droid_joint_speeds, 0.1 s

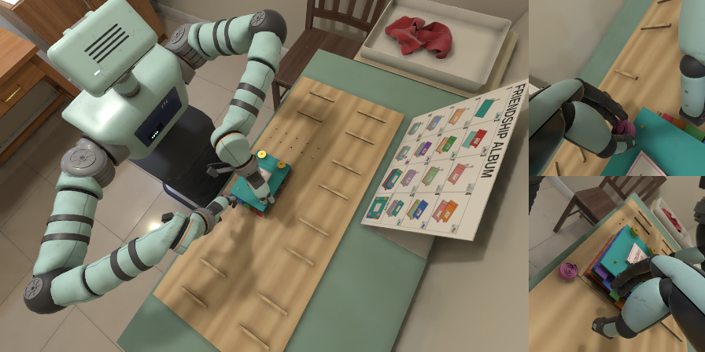R joints 95 79 -66 118 133 -66 -13, 482 -136 866, 0 0 -100, 7 100 0, 42, tips 13 12 104, 18 67 106, 3 67 106. L joints 129 41 -94 104 93 -75 103, 557 -44 880, 0 0 -100, -96 30 0, 20, tips 12 -22 104, 18 -52 105, 3 -56 105. Torso joints 102. Base. Camera 739 -164 1551, -29 24 -93, 84 53 -13

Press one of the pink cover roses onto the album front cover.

[-0.22, 0.20, 0.06, 0.01, 0.09, 0.01, -0.30, 0.48, 0.000, 0.000, 0.000, 0.000, 0.000, 0.000, 0.000, 0.000, 0.000, -0.02, -0.24, -0.02, -0.11, -0.06, -0.02, 0.15, 0.95, 0.000, 0.000, 0.000, 0.000, 0.000, 0.000, 0.000, 0.000, 0.000, 0.000, 0.000, 0.000, 0.00]
